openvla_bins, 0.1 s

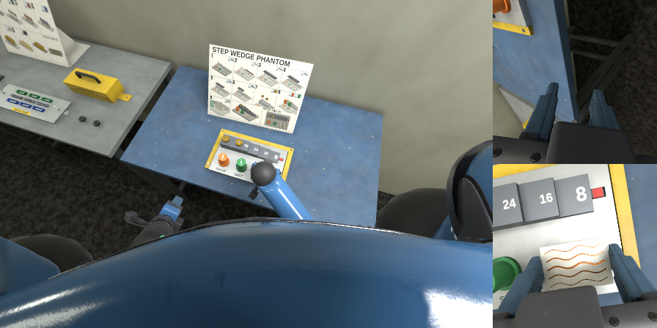R 81 28 824, 14 -1 99, 95 29 -13, 79. L -242 143 697, -7 -23 97, -51 84 16, 40. Base. Head -7 66. Camera 821, 0 -41 -91

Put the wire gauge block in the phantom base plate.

128 128 129 128 128 128 189 128 128 128 128 128 128 108 128 128 128 128 128
